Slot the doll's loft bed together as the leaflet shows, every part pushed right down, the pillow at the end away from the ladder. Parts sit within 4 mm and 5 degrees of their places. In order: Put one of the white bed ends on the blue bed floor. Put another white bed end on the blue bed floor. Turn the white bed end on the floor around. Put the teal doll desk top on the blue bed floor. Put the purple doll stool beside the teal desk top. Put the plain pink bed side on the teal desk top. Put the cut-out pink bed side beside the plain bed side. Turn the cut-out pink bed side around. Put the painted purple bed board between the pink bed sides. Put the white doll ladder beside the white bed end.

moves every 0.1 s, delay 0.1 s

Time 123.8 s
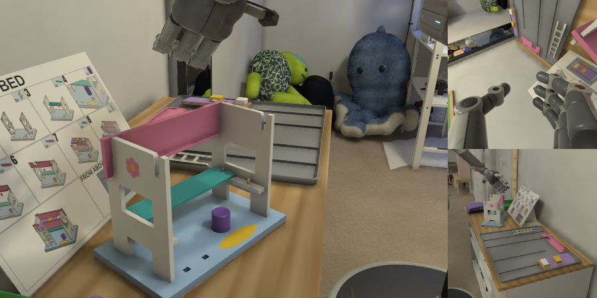C522 R486522442466544583470579446049t500463676i530535678m500535678r470535678e590439409

R486491559487517509500
R486494560487517510500
R487497560487517510500
R487500560487516510500
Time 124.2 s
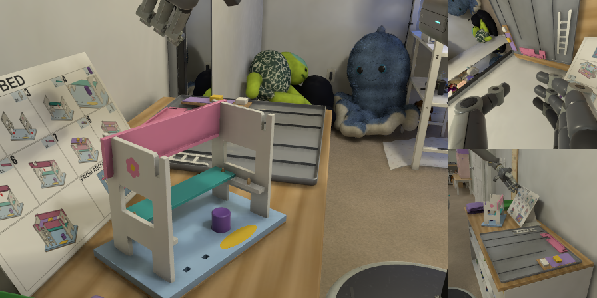C522 R480519468482557580445562444049t500463676i530535678m500535678r470535678e579432422

R486504560487516510500e479495533
R487508560487516510500
R487512559487516510500
R488515559487516510500
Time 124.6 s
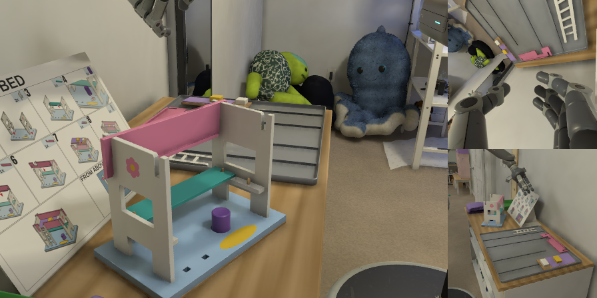C522 R473522494492570571423541451049t500463676i530535678m500535678r470535678e569430437

R488518558487515510500
R488522556486515511500
R489527554485516511500
R490531551484516510500
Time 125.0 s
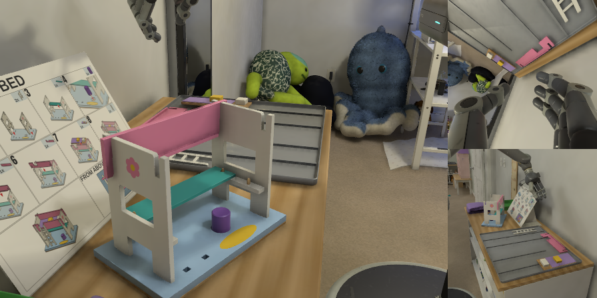C522 R468531519497582557408520466049t500463676i530535678m500535678r470535678e558432455

R491536548483515510500
R491541545483515510500
R492545540482516510500
R494550534481517510500
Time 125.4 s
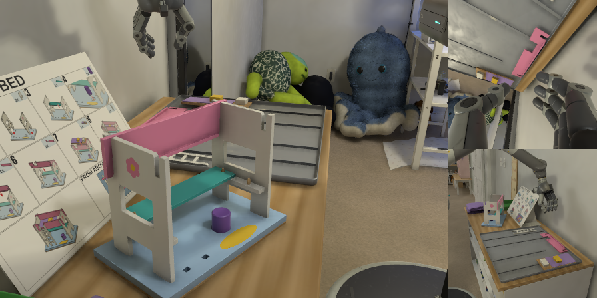C522 R463548539497593536401501488049t500463676i530535678m500535678r470535678e549440478

R495553528481516509500
R496553522482515508500
R497549515484513507500
R498542509487510506500
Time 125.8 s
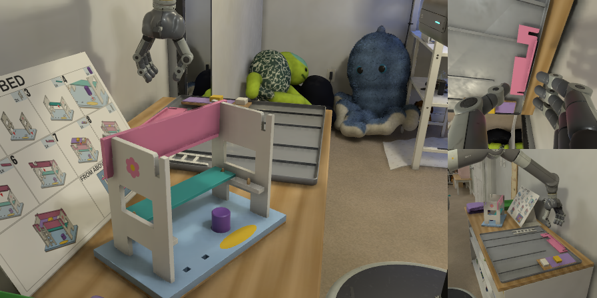C522 R461570550492599511402491515049t500463676i530535678m500535678r470535678e545455501

R498533504491506504500
R498525501495503503500
R498518498
R499512498
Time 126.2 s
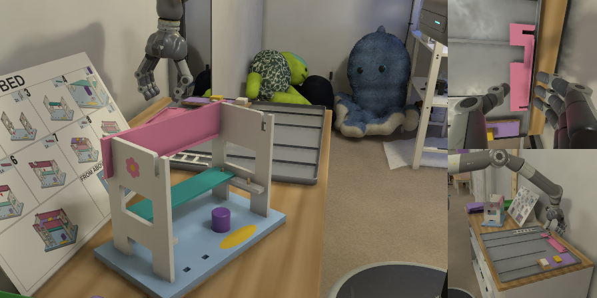C522 R460584552488599500404489525049t500463676i530535678m500535678r470535678e544467511

R500508499
R500505500
hold
hold
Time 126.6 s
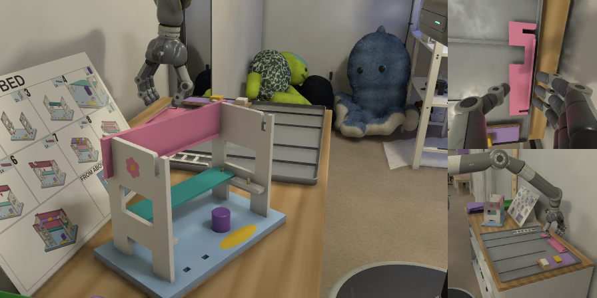C522 R459587552488599500404488524049t500463676i530535678m500535678r470535678e544469512

R500500499
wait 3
R500502500
R499505500
R499509500499500500500
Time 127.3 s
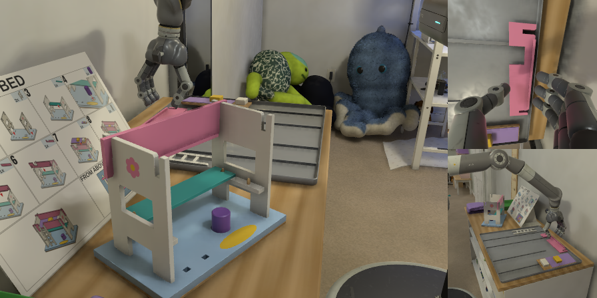C522 R459587552488599500404488524049t500463676i530535678m500535678r470535678e544470512

R499512500
R499514500
R499514500
R499512500
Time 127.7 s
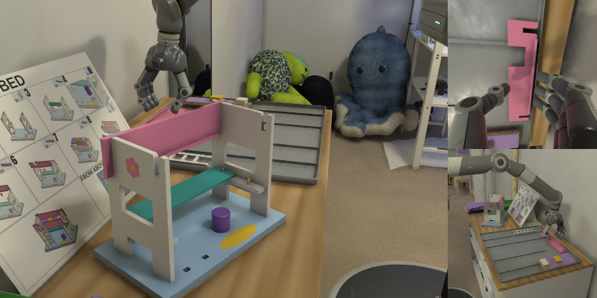C522 R459592552488599499404488524049t500463676i530535678m500535678r470535678e544474513

R499509500500500500500
R500506500
R500503500
hold
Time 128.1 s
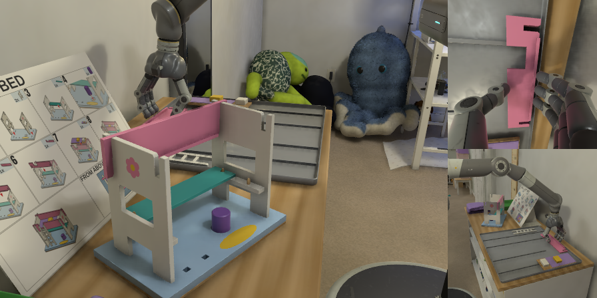C522 R458596552488599499404489524049t500463676i530535678m500535678r470535678e543479513

R500500500
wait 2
Rt500508500i500492500m500492500r500492500
Rt500512500i500489500m500489500r500488500
Rt500512500i500489500m500489500r500488500
Rt500504499i500499500m500499500r500498499
